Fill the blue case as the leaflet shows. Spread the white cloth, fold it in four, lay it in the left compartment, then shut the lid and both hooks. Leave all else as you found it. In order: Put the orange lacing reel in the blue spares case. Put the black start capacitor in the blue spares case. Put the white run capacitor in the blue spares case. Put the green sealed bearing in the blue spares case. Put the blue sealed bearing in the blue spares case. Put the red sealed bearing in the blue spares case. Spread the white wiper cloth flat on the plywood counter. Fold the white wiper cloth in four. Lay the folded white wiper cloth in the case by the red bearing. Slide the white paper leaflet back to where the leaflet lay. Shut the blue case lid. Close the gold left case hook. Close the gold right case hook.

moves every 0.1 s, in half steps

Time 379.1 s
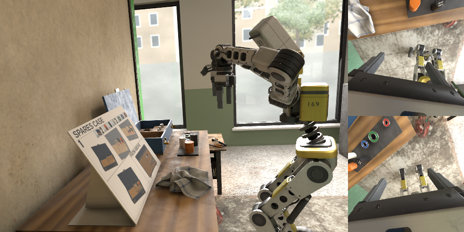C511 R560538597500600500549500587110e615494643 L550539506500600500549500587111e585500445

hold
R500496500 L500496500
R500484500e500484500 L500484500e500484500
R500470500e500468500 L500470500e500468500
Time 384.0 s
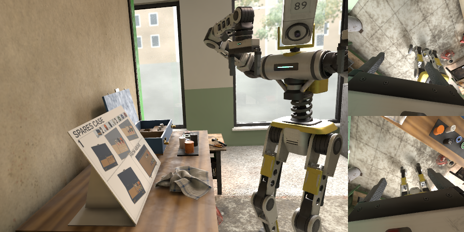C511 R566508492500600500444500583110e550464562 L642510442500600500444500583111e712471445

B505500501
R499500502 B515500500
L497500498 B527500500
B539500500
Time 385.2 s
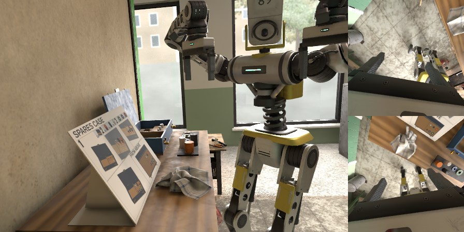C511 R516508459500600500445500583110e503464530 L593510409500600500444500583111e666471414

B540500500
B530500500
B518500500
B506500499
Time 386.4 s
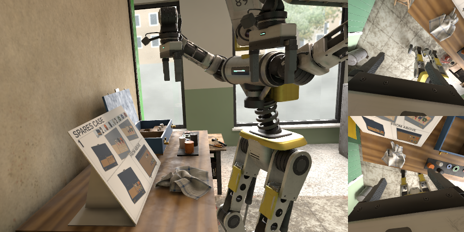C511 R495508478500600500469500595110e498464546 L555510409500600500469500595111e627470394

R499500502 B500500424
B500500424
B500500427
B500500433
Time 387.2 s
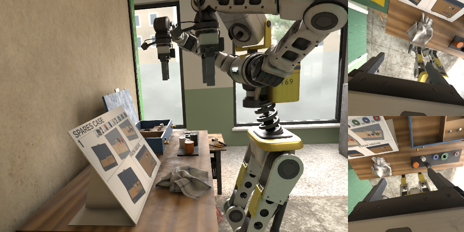C511 R489508513500600500504500600110e518464579 L522510427500600500504500600111e581470389

L501500498 B500500486
hold
R501500498
hold
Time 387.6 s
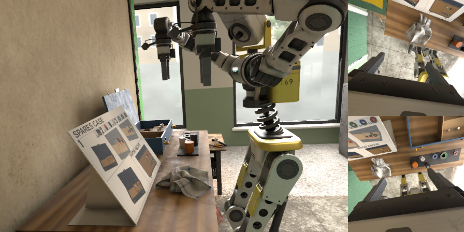C511 R490508515500600500506500600110e519464580 L520510429500600500506500600111e578470389

hold
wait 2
L499502497
L496506495502496501500
L494508494503494502500
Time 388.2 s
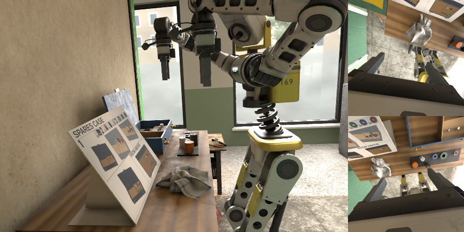C511 R490508515500600500506500600110e519464580 L520510428500600500505500600111e578471389

L491512491504494505500e506514494
L491516488504492505500e508516493
L487520486506490506500e508522491
L485524487508490507500
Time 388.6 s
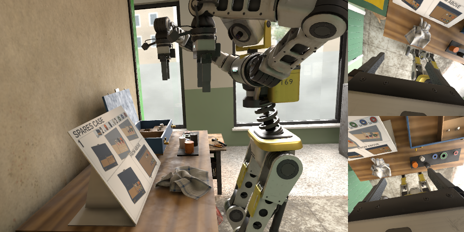C511 R490508515500600500506500600110e519464580 L517513426497600504499496600111e579475387

L482528488508488507500
L479532488508488507500e501534489
L478536490508490507500e498540487
L474538493509490508500e495542488
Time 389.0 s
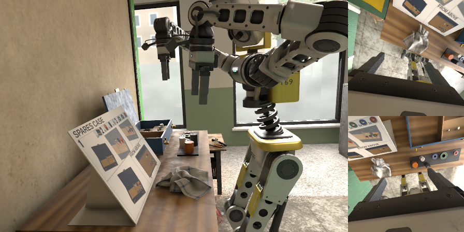C511 R490508515500600500506500600110e519464580 L513520423491599510491489599111e580483384

L471542498509490508500e492542489
L470544504508492507500e485546489
L467546509508494507500e483546490
L464546514508496507500e479540493
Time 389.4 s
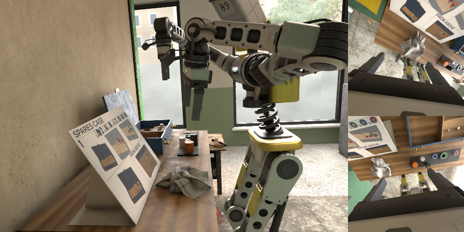C511 R490508515500600500506500600110e519464580 L507530424485598516486482597111e577492382

L464544519507496508500e475536495
L463544525505498507500e470534497
L462542531502502508500e462530499
L463542534501504507500e459526500
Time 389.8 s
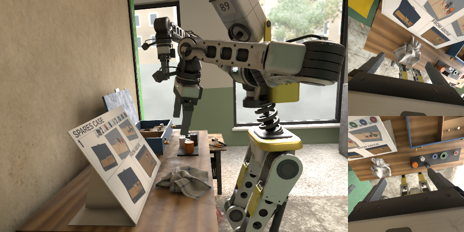C511 R490508515500600500506500600110e519464580 L498539429480596519486478596111e570500381

L463536537500504509500
L466534540500506509500
Re500500500 L466530540497508510500e458510506
L468528537494508510500e457500508
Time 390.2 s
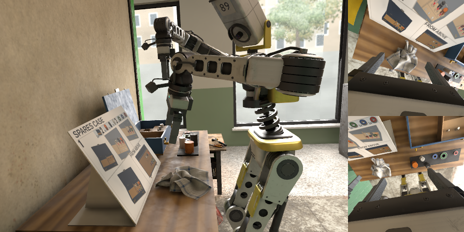C511 R490508515500600500506500600110e519464580 L491547437475595520491478597111e561504382

Re500498500 L465524538491510511500e455492511
L471524536492510509500e457490511
Re500496500 L475518528492508509500e465488510
Re501498498 L479518525490508510500e468484512
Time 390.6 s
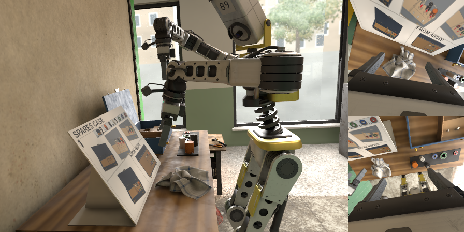C511 R489508515500600500506500600110e519463580 L484552444469594516500483599111e552502384

L479512521490508510500e470484513
L482510515490508510500e474480513
L484508512491508509500e478482511
L486506508491508509500e480484512
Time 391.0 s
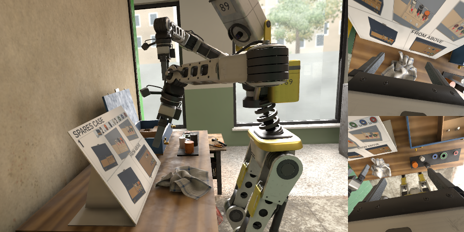C511 R490508515500600500506500600110e520464580 L480554448463592510506492599111e547498387

L488506505492506507500e482484511
L491504504492504507500e486484508
L493504501493504505500e489486508
L495502502495504504500
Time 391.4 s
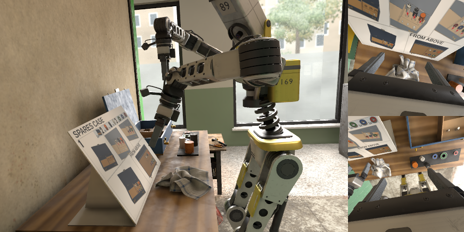C511 R490508515500600500506500600110e520463580 L478555449459591506510498599111e544495388

L496502500496502503500
L498502499e495494504
Le498490503
hold
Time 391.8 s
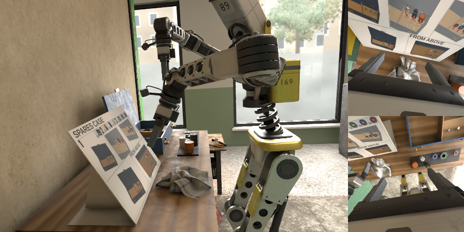C511 R490508515500600500506500600110e520464580 L477555448458591505511500599111e543493389

hold
L500500500
hold
R502506501500504500500
R505514503500510500500
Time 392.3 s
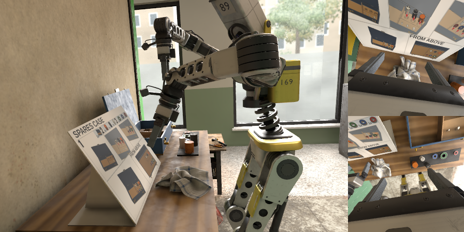C511 R490508515500600500507500600110e520464580 L477555448458591505511500599111e543493389

R510526506500520500500
R514538508500530500500
R516544509500534500500
R516546509500536500500
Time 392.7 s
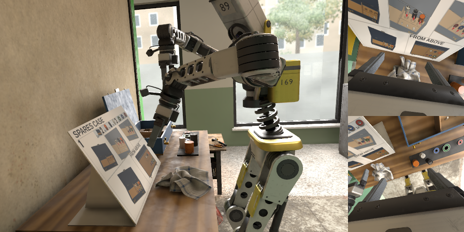C511 R492516517500600500527500596110e520465583 L477555448458591505511500599111e543493389

R516546509500538500500
R517546510500536500500
R517546510500536500500
R517546510500536500460
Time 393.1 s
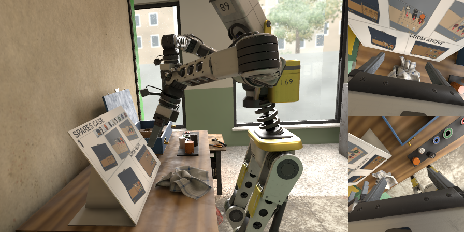C511 R496526519500600500552500585110e520467587 L477555448458591505511500599111e543493389

R516546509500536500460
R516546509498538499476
R517548510498538499500
R517546510500536500500e501500503
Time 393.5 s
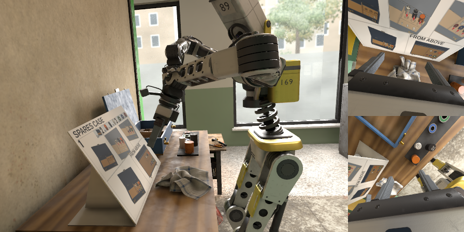C511 R500536521500600500573500568068e520468589 L477555448458591505511500599111e543493389

R517546507500536500500
R517546507500536500500
R517548510500536500500
R517546510500536500500
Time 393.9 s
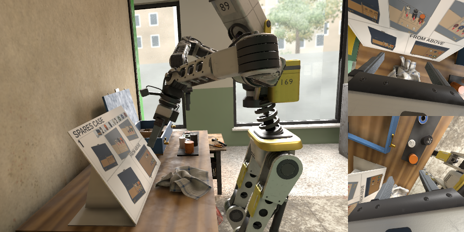C511 R503546523500600500589500546068e519469589 L477555448458591505511500599111e543493389

R517546510500538500500
R516546509500538500500
R516546509500536500500e497504494
R517546510500536500500e496502491
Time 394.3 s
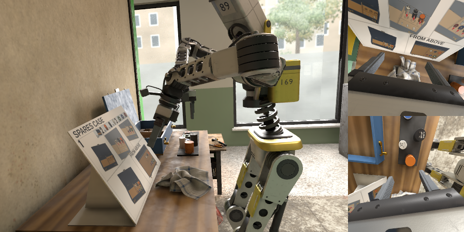C511 R507556525500600500598500520068e518470589 L477555448458591505511500599111e543493389

R517546510500536500500
R516548509500536500500
R512556507500530500500
R511560504500522500500
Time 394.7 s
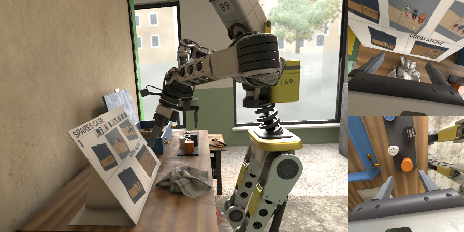C511 R510566526500600500600500496068e516473587 L477555448458591505511500599111e543493389

R506554501500512500500
R502540501
R499522502
hold
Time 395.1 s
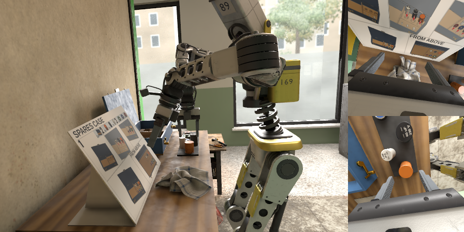C511 R511576527500600500599500489068e514478584 L477555448458591505511500599111e543493389

R500500500
hold
R500500500
R500512500
R500526500
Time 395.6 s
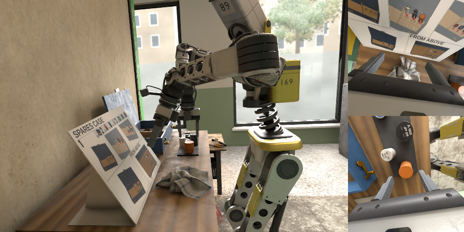C511 R511577527500600500599500489068e513478584 L477555448458591505511500599111e543493389

R500540500
R502550501
R500542500e489538496
R499528502e493534505
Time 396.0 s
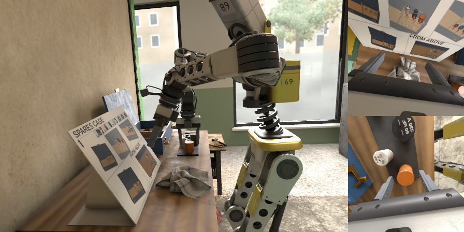C511 R511586527500600500599500489068e511485582 L477555448458591505511500599111e543493389

R499514502e497520510
hold
hold
R501500498500500500469
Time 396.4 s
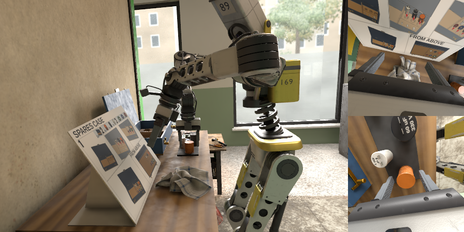C511 R511588527500600500599500489068e510488583 L477555448458591505511500599111e543493389

hold
R500500500
hold
hold
hold
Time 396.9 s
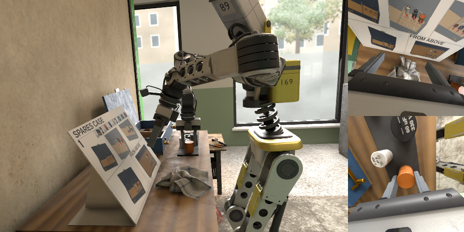C511 R511588527500600500599500489042e510488583 L477555448458591505511500599111e543493389

R500484500500500500490
R500466500
R500442500
R497426505
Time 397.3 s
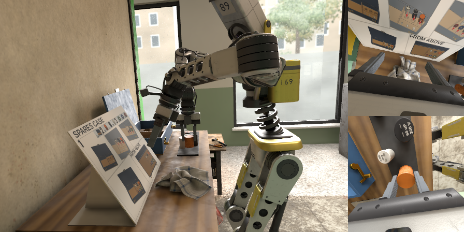C511 R511579527500600500599500489042e512483585 L477555448458591505511500599111e543493389

R486428522
R474440543
R458456566
R447470583
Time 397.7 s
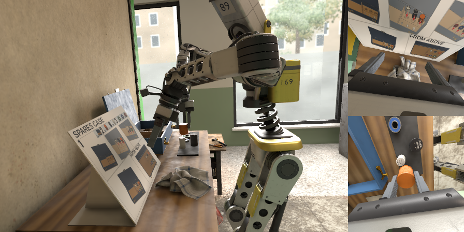C511 R504567538500600500599500489042e518477597 L477555448458591505511500599111e543493389

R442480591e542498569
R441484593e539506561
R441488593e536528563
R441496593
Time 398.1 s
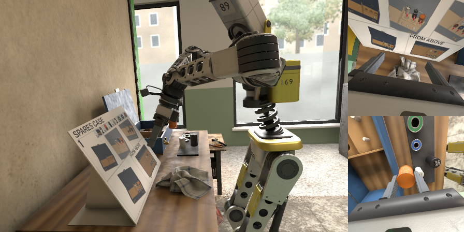C511 R491564558500600500599500489042e527480612 L477555448458591505511500599111e543493389

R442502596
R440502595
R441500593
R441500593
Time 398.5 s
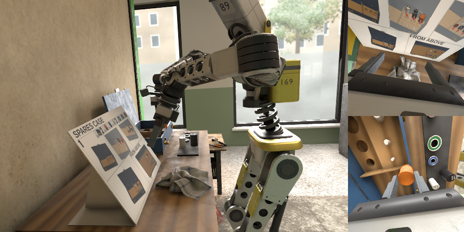C511 R478564578500600500599500489042e532485619 L477555448458591505511500599111e543493389

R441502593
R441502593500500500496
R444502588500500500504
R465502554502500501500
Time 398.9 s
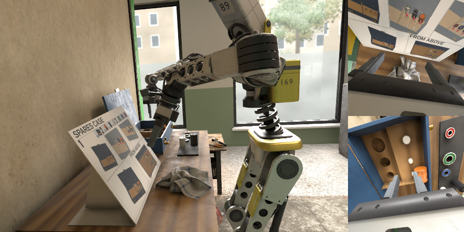C511 R466565597501600499599499489036e531489620 L477555448458591505511500599111e543493389

R488500516
hold
R500500500500500500531
R500502500500496500500
